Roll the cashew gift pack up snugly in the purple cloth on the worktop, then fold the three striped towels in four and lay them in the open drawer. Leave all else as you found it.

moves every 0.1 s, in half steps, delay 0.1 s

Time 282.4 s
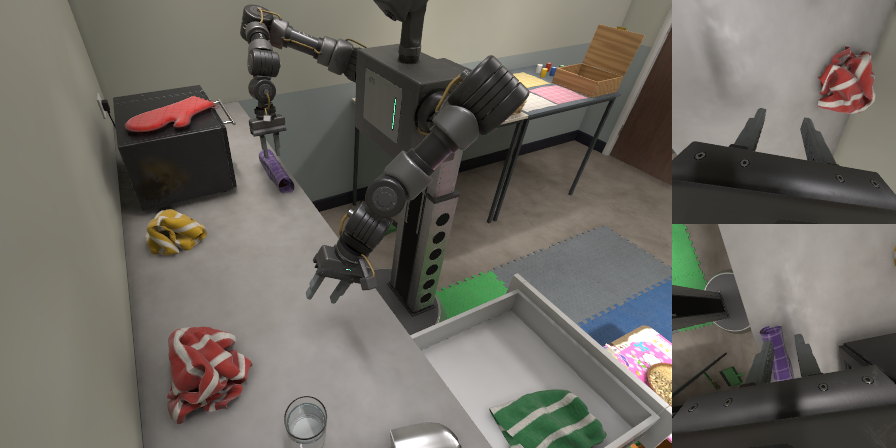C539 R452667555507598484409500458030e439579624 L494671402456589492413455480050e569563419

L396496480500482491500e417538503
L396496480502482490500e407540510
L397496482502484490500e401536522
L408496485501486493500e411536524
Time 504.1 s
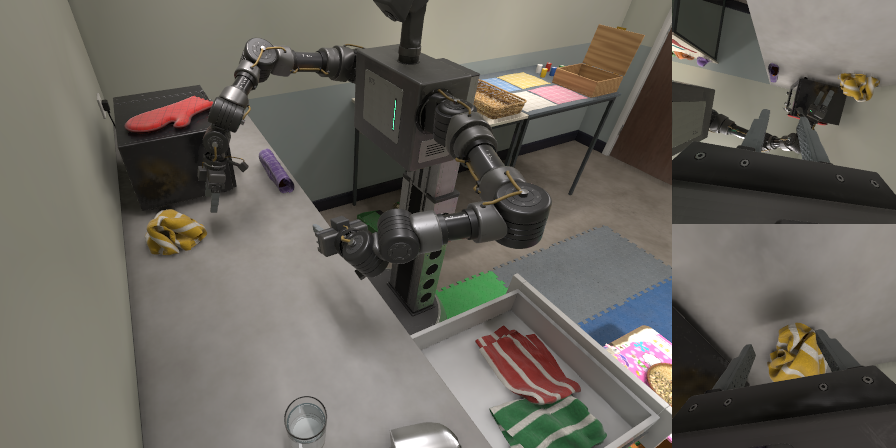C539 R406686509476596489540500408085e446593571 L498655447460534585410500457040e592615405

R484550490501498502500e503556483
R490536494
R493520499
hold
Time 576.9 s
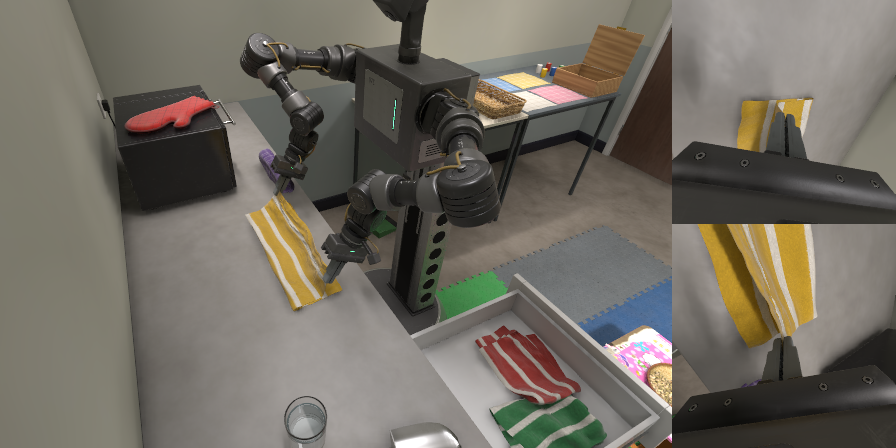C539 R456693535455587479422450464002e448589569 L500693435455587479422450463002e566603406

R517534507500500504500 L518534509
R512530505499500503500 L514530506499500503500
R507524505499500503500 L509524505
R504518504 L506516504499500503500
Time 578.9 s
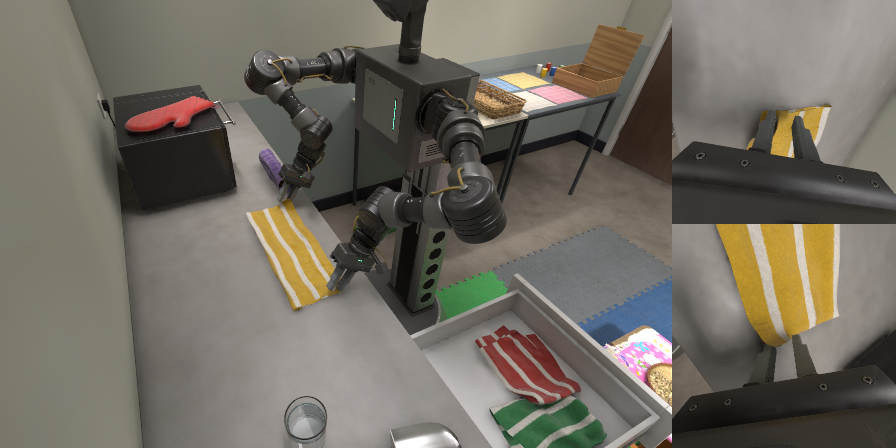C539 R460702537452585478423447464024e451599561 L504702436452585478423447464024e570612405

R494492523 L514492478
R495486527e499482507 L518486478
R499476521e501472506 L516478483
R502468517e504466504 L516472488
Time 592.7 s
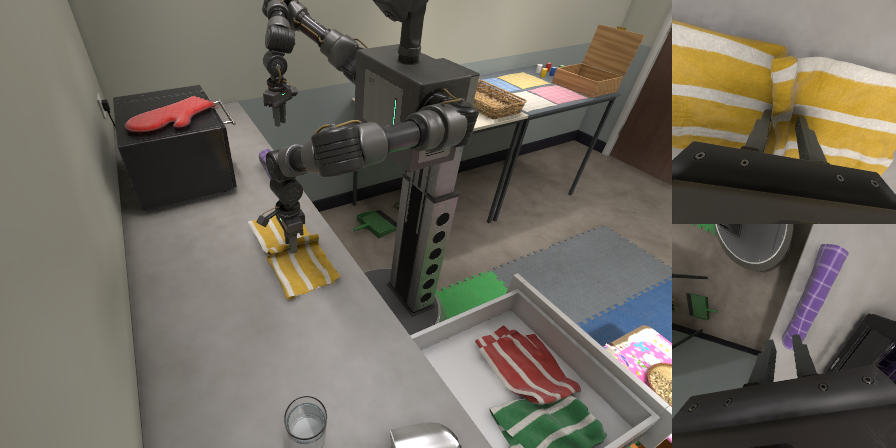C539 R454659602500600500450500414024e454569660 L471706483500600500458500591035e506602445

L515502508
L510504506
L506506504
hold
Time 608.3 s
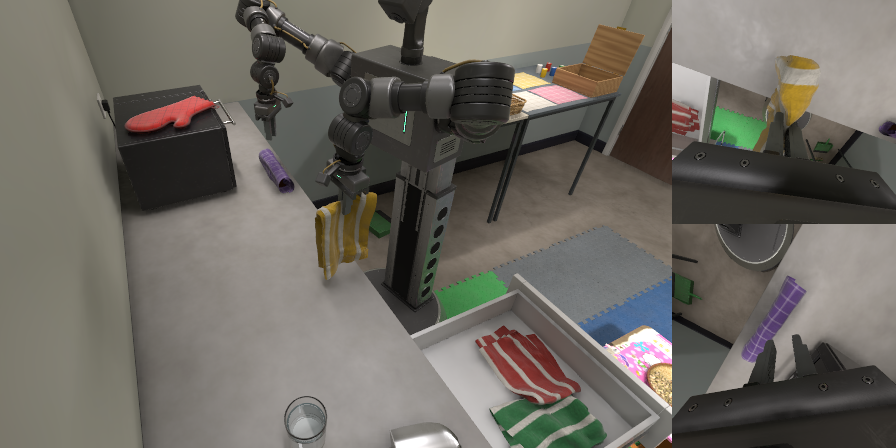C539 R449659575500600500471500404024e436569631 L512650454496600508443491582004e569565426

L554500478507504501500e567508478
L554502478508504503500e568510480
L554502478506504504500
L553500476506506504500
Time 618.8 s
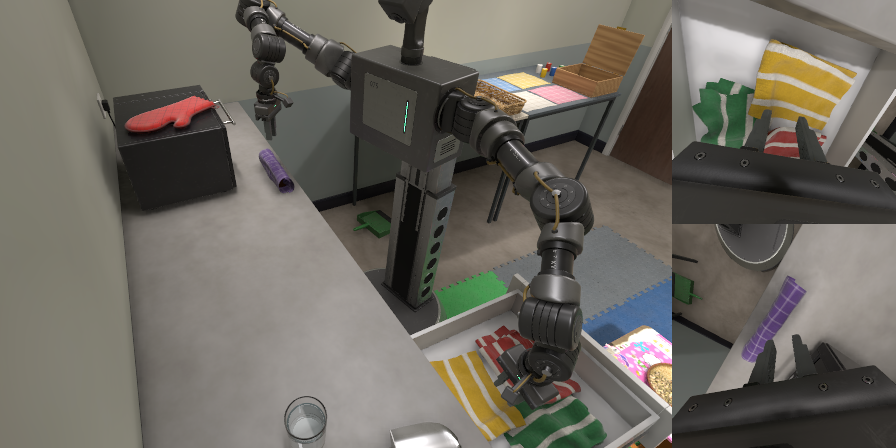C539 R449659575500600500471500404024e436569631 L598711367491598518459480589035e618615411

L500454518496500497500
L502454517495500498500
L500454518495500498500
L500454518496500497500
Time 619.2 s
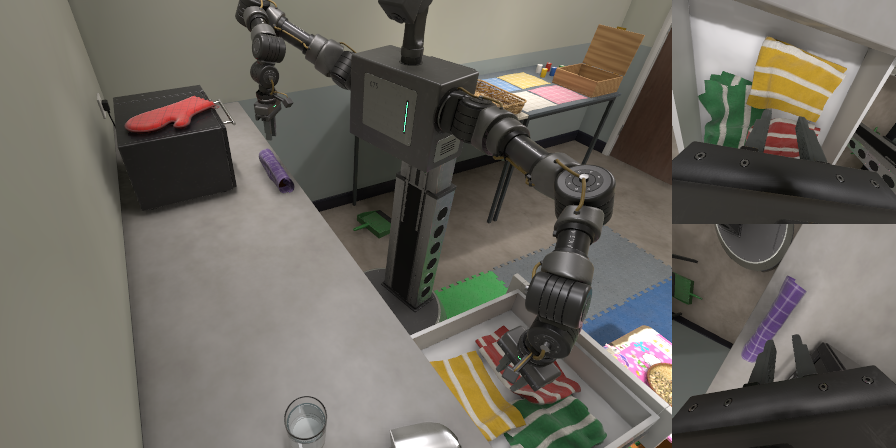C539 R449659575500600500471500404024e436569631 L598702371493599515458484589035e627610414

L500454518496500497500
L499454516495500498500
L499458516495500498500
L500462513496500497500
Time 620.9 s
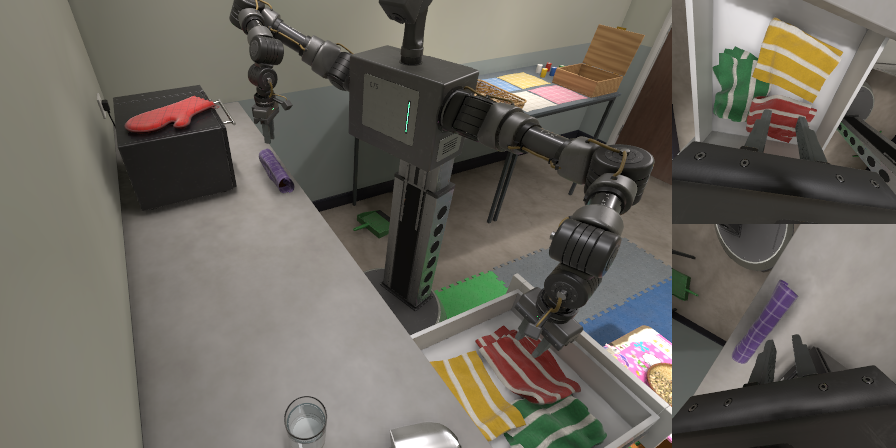C539 R448660567500600500477500403024e431569621 L611684380497600508451492587035e647604423

B500500553
B500500540
B500500522
L494496501
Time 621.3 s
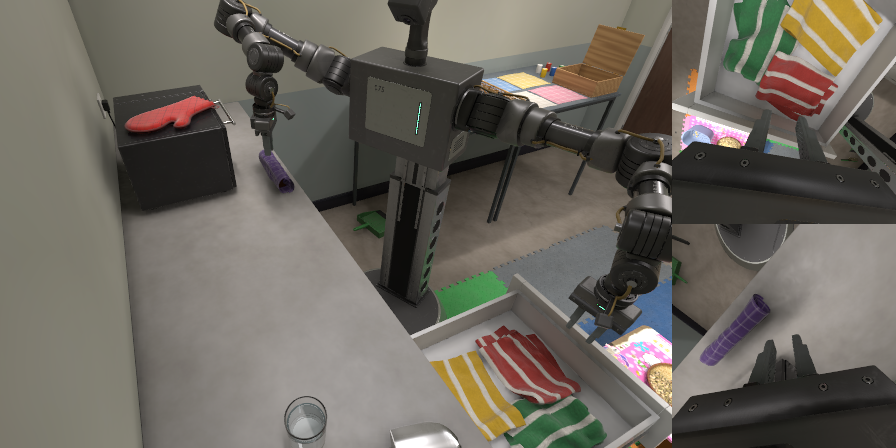C539 R451659546500600500493500400024e424569598 L642685389495600507438491578035e670604437

R496502504 L493498499
hold
hold
R502498499
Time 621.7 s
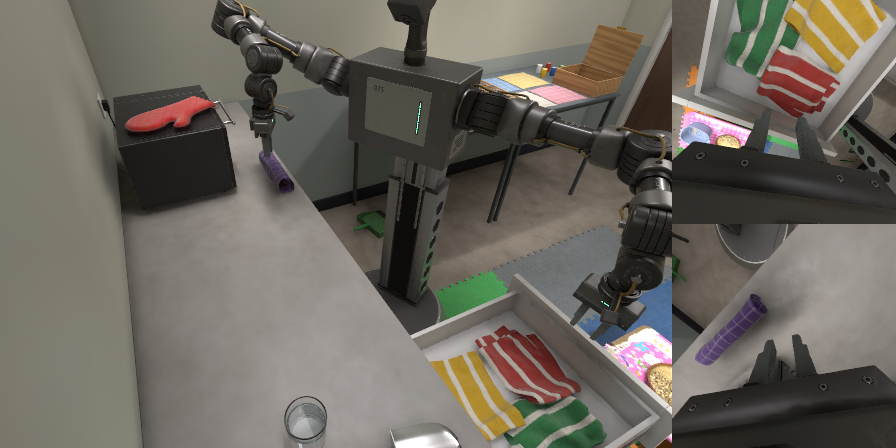C539 R450660546500600500494500400024e424569597 L643684389495600507437491577035e671604438

hold
hold
hold
L496502497497496499513
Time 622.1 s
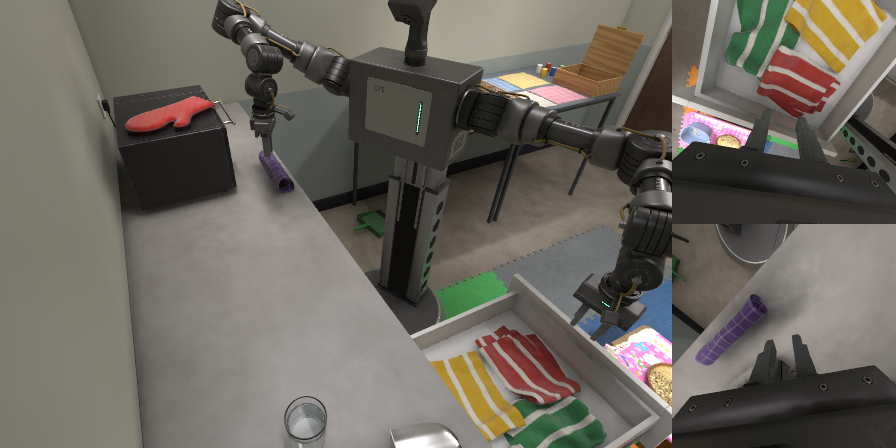C539 R451659546500600500494500400024e424569597 L643684389495600507437491577035e671604438

L496508491497490499500
L493514486495484498500
L491518482493478499500
L487522478490472498500
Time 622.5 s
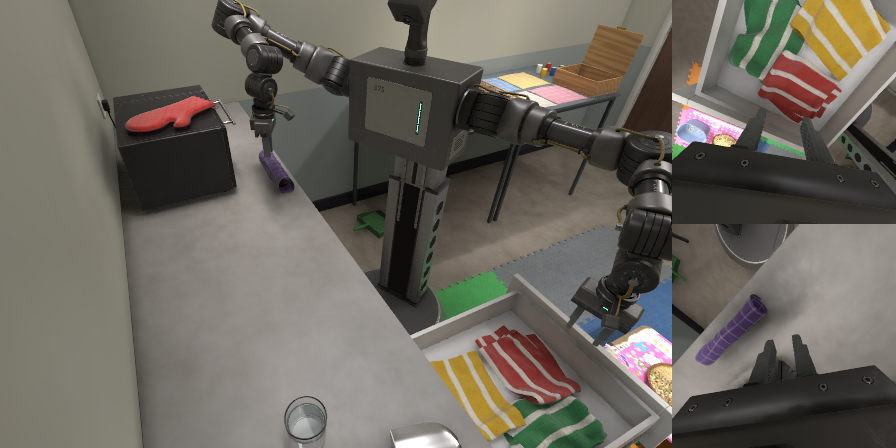C539 R451659546500600500494500400024e424569597 L642686387496600504431494573048e670604438

L485524474489468496500
L483526470487466497500
L482526469487464497500
L483528470487464497500
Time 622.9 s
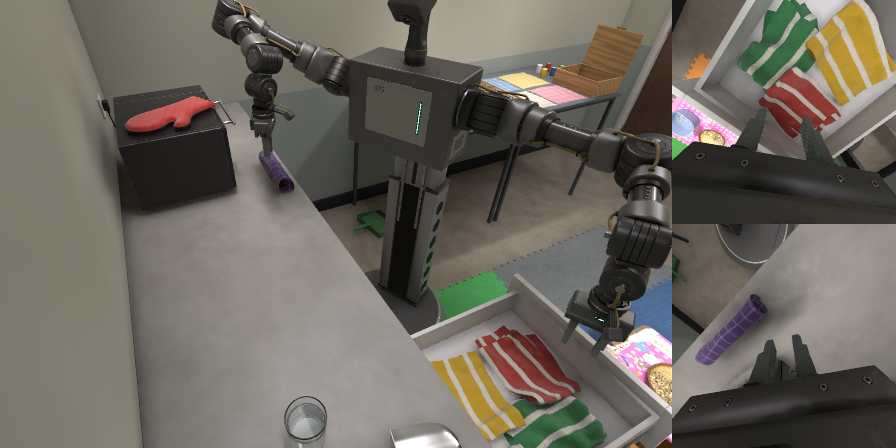C539 R450659546500600500494500400024e424569597 L639691382497600496417500556048e668605436

L485528470487464497500
L485528470487464497500
L485526470487466497500
L486526471487466497500
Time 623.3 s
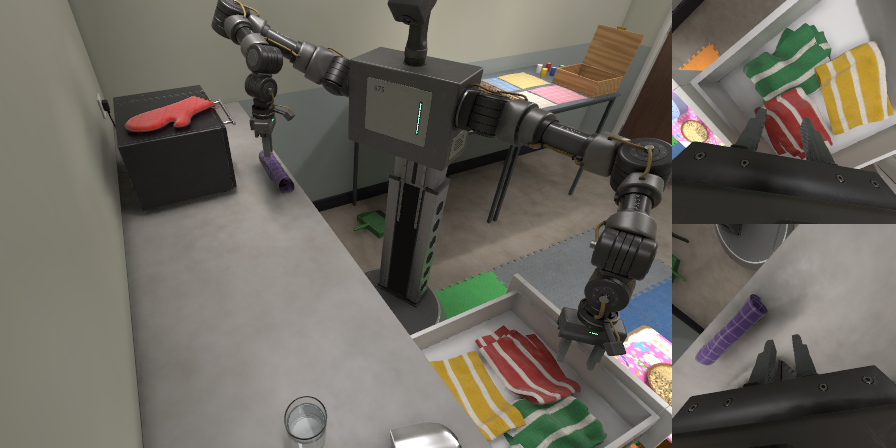C539 R451659546500600500494500400024e424569597 L636696377501599489407505536048e665607434

L486526471487464497500
L483526470487464497500
L485528470487464497500
L483536470488466499500
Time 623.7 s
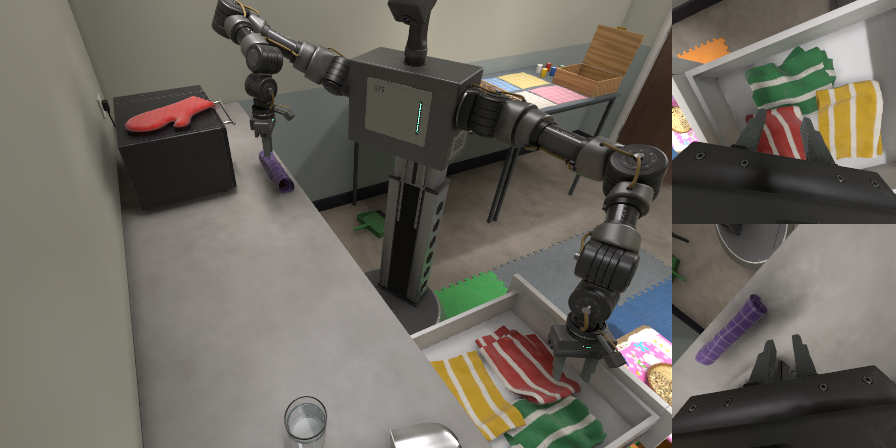C539 R451659546500600500494500400024e424569597 L632702370507598481401509509048e659609430

L482544469489466501500
L482550469491466504500
L481554467490464507500
L480556468490464507500
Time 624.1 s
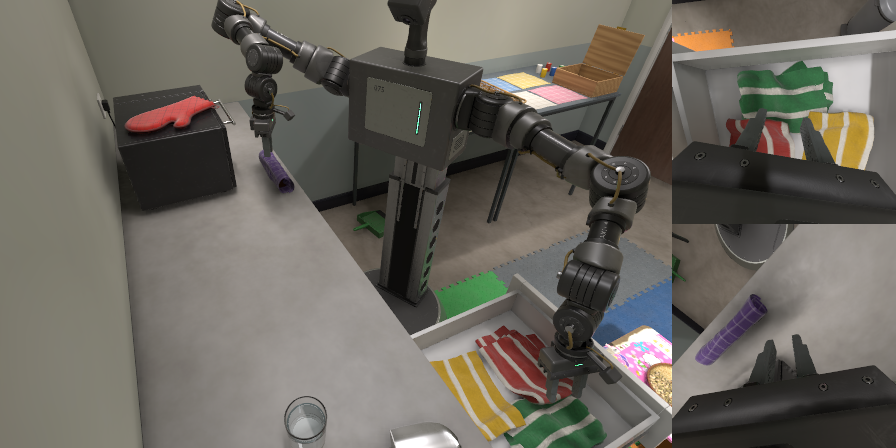C539 R450659546500600500494500400024e424569597 L629711364511597476402507484048e651613426

L480558468489466505500
L482558469489470505500
L486558471491474504500
L492554479495484503500
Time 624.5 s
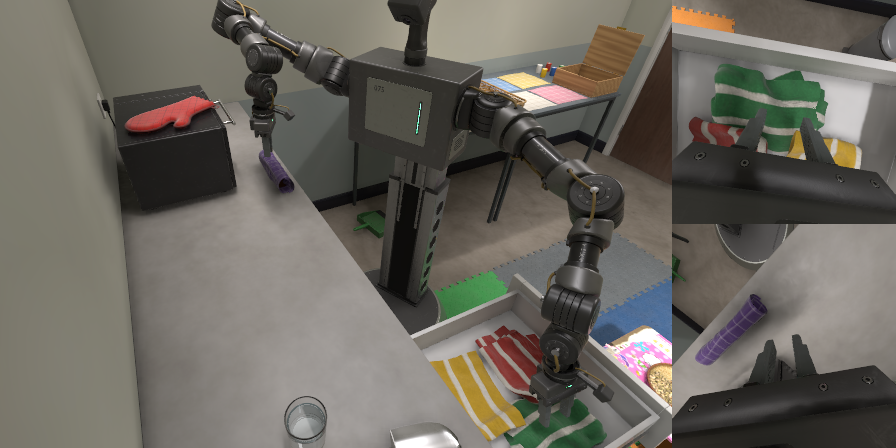C539 R450659546500600500494500400024e424569597 L625723357513595473408502462048e641622422

L500548487
L504536494
L503526496
L501514497
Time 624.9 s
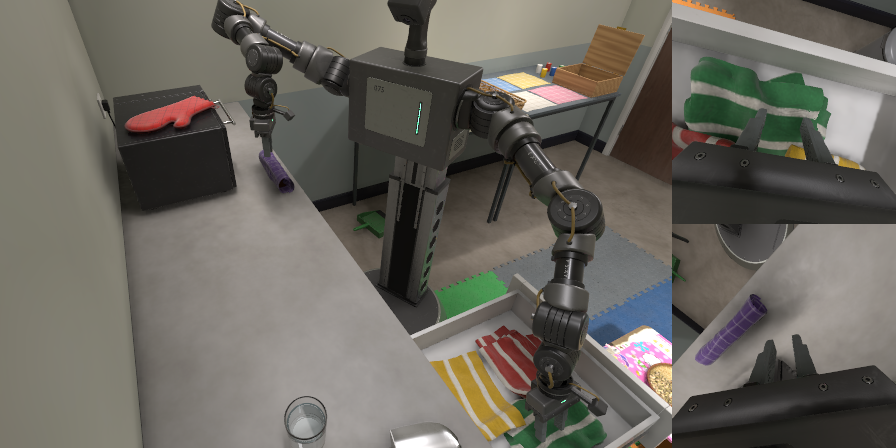C539 R450659546500600500494500400024e424569597 L625732355514595472410501457048e634630422

hold
hold
hold
L502502499
L501506497
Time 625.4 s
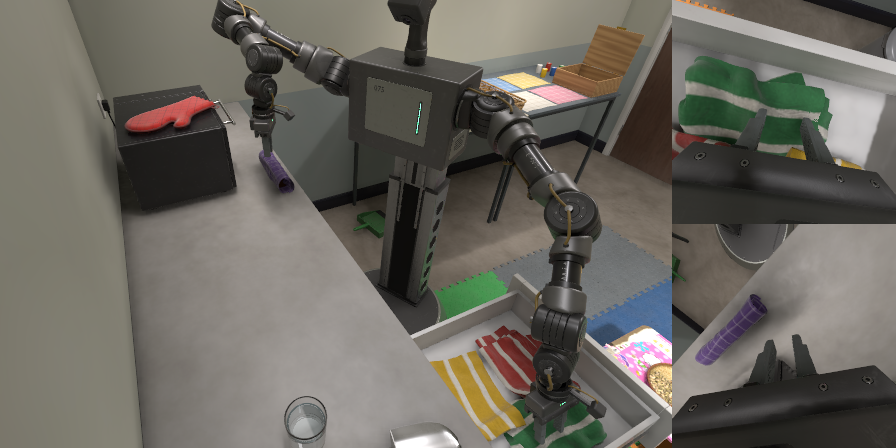C539 R450659546500600500494500400024e424569597 L625733354514595472410501457048e632631422

L500512496
L500516496
L502520495
L503522492
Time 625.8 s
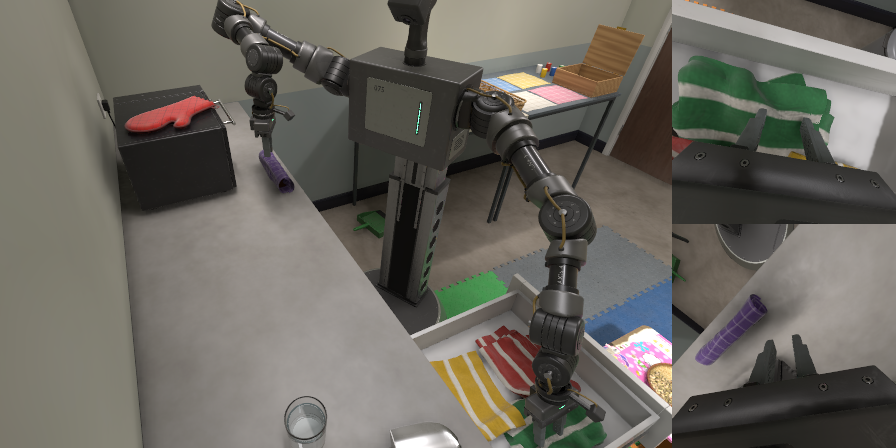C539 R450659546500600500494500400024e424569597 L625736354514595472410501457048e630633422

L503522492
L501518493
L500514496
L500510496
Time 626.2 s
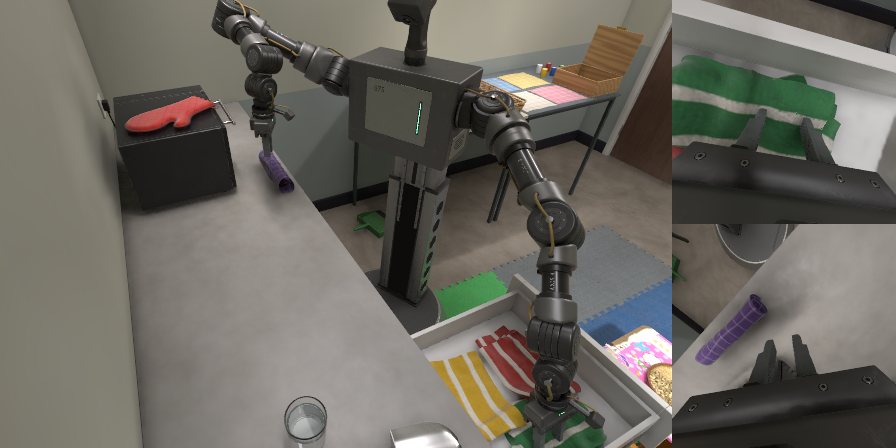C539 R450659546500600500494500400024e424569597 L626740352514595472410501457048e626638422

L501506497
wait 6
L500504500
hold
hold
hold
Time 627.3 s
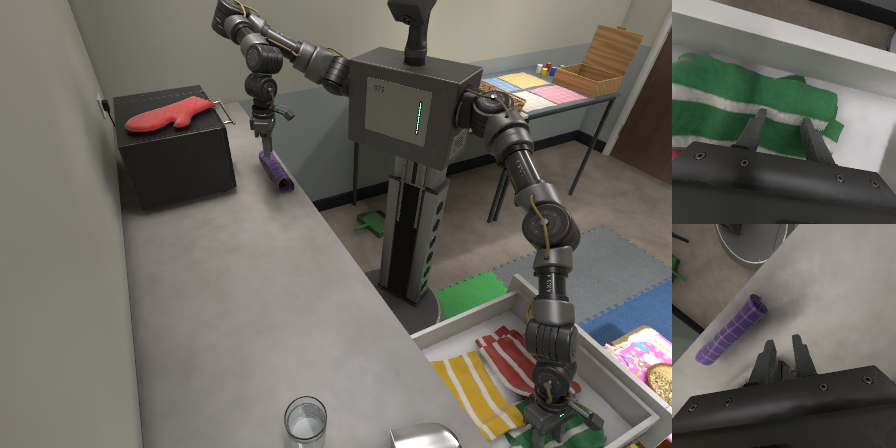C539 R450659546500600500494500400024e424569597 L626741352514595472410501457048e624640423

L500504500501500502492
hold
L500502500500500500492
hold
L500504500500500500492
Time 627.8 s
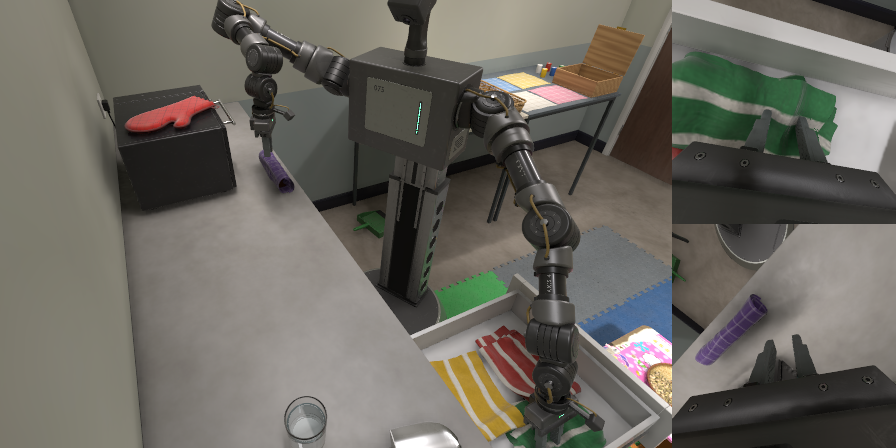C539 R450659546500600500494500400024e424569597 L626741352513595472410500457035e624640423

hold
L500504500500500500492
hold
L500504500500500500492
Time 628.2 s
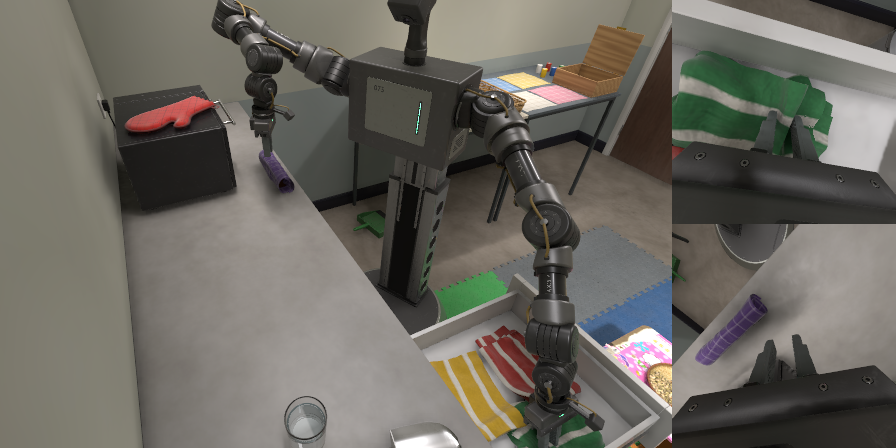C539 R450659546500600500494500400024e424569597 L626741352514595472410500457020e624640423

hold
L498504501501500502495
hold
L500504500500500500496
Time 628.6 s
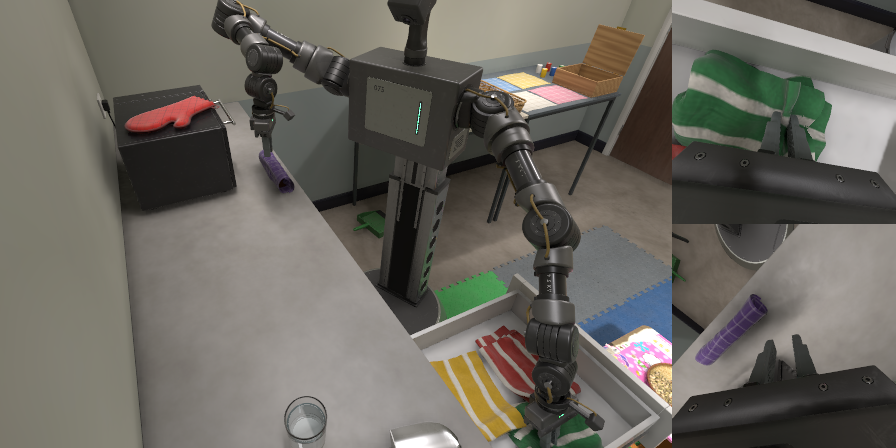C539 R450659546500600500494500400024e424569597 L626740352514595472410500457011e624640423

hold
hold
hold
L500504500501500502497
hold
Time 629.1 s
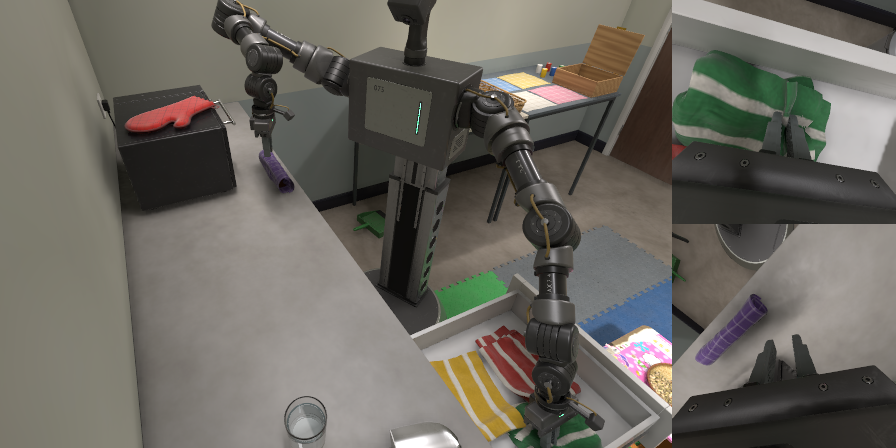C539 R450659546500600500494500400024e424569597 L626740351514595472410500457008e624640423

hold
hold
L498504501500500500497
hold
hold
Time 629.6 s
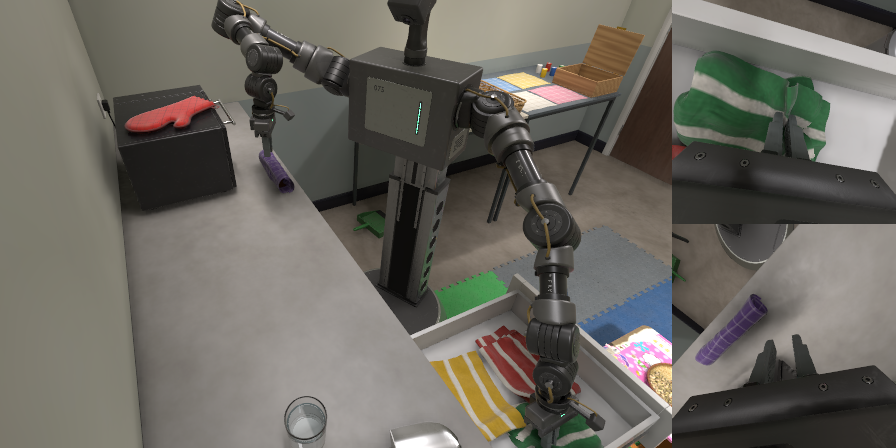C539 R450659546500600500494500400024e424569597 L626740351513595472410500457006e625640423

hold
L505504502502500499497
L513500503
L520498504
L527494505
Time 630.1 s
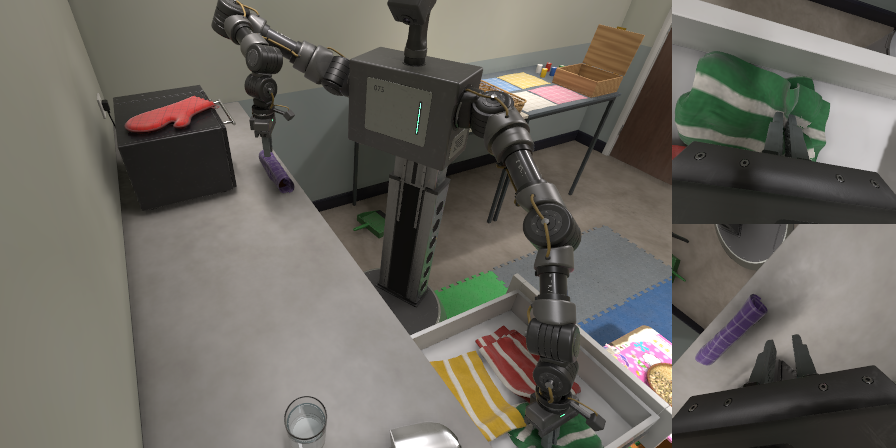C539 R450659546500600500494500400024e424569597 L626740352513595472410500457006e625640422

L536488505
L538484506
L540480509
L537480513497500499500
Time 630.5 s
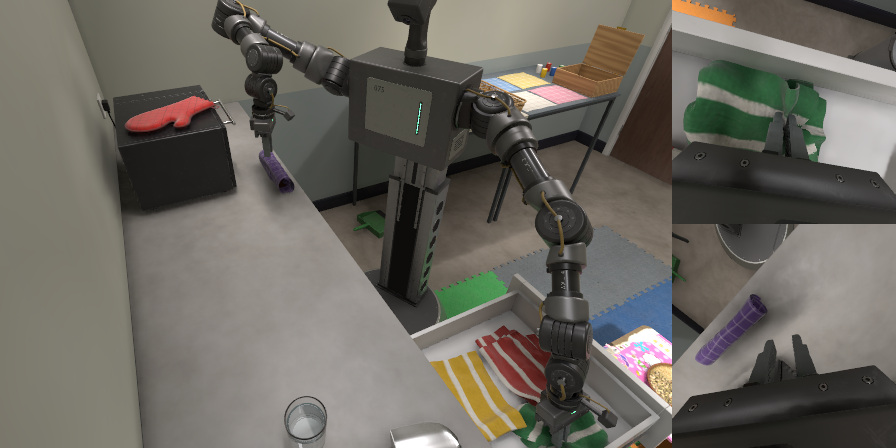C539 R450659546500600500494500400024e424569597 L632739352514595472410500457006e631637423

L538480515
L537480513496502497500
L533474513495500498500
L529470513495500498500
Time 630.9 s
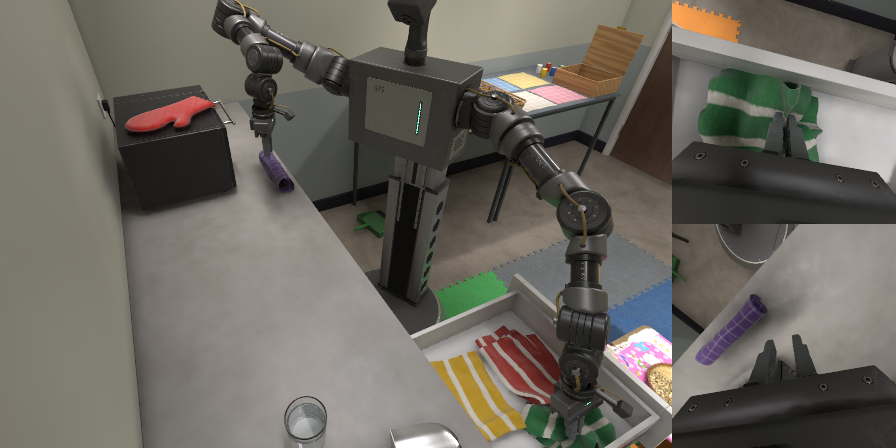C539 R451659546500600500494500400024e424569597 L640734355514594471410501457006e642631424

L521464510494500496500
L514460506491500495500
L510456506491500495500
L511456508491500495500
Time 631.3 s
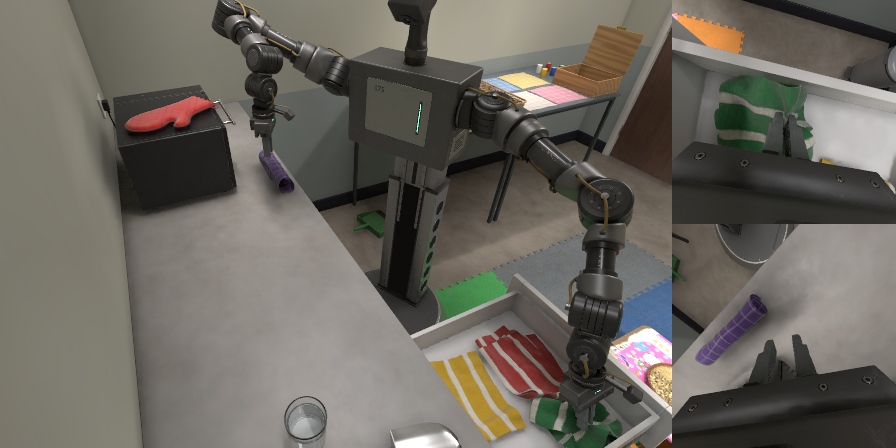C539 R451659546500600500494500400024e424569597 L645729357516593467409501457006e651625427

L510456506491500495500
L512456505491500495500
L510456506492500497500
L505454506492500497500
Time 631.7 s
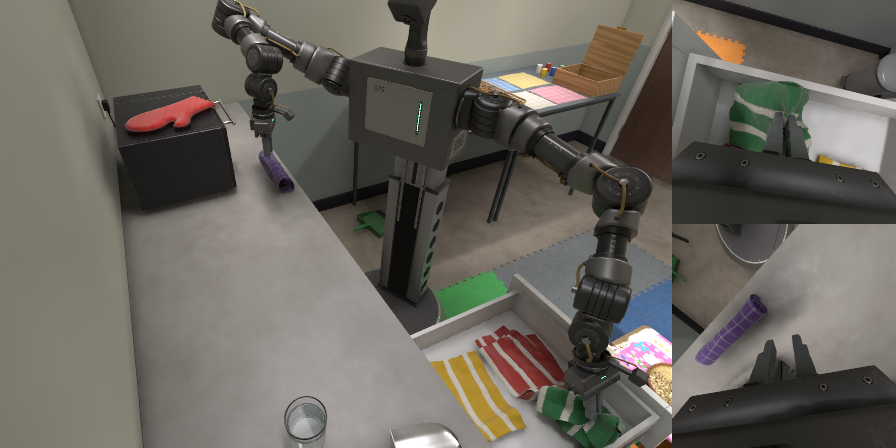C539 R451659546500600500494500400024e424569597 L647720358519590461410501457006e659620430

L502454504492500497500
L499454503491500495500
L499454503491500495500
L499456503492500497500
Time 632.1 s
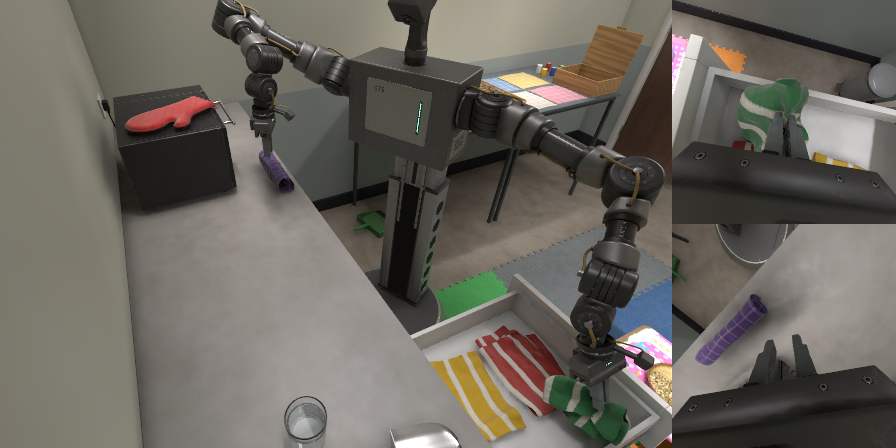C539 R451659546500600500494500400024e424569597 L648709359521587455409500458006e664617433

L499454503490500498500
L499454503490500498500
L497454504492500497500
L497456504492500497500
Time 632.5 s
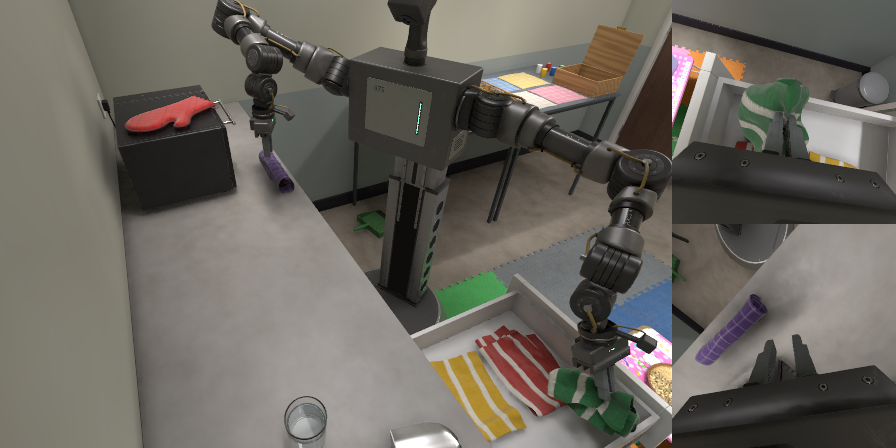C539 R451659546500600500494500400024e424569597 L647700360523583449409499458006e669614436

L497460504492500497500
L499468503494500496500
L500476500495500498500
L500482500
